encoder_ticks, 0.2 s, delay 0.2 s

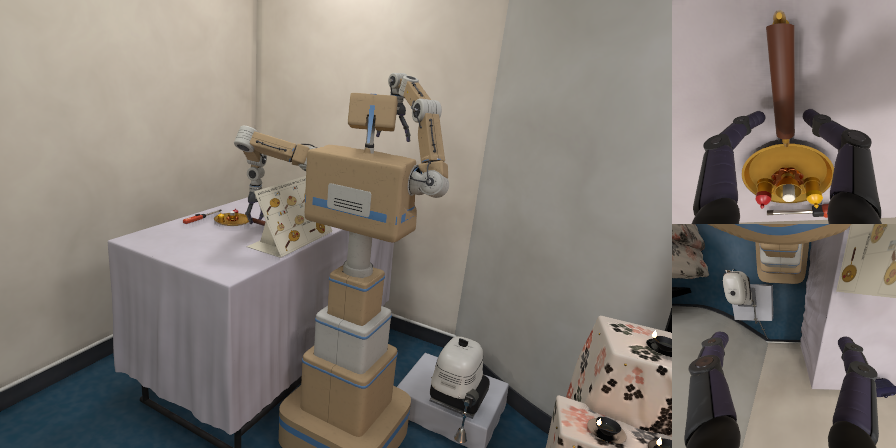R joints 160 -18 -131 49 15 105 156, 282 34 1421, 0 0 -100, 0 100 0, 126, tips 0 -74 146, 0 74 147. L joints 60 123 -97 111 -53 4 76, 50 615 955, 0 0 -100, -100 3 0, 44, tips 0 30 146, 0 -30 147. Torso joints 599. Base. Camera -1725 -909 1765, 81 49 -33, 53 -84 6
3871,1848,553,2608,2223,3245,3819,126,0,-74,146,0,74,147,2728,3453,939,3312,1445,2096,2914,44,0,30,146,0,-30,147,599,0,0,2048

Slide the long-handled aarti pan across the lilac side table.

3871,1848,553,2607,2223,3245,3819,126,0,-74,146,0,74,147,2728,3453,940,3312,1445,2096,2914,5,0,12,146,0,-12,146,599,0,0,2048
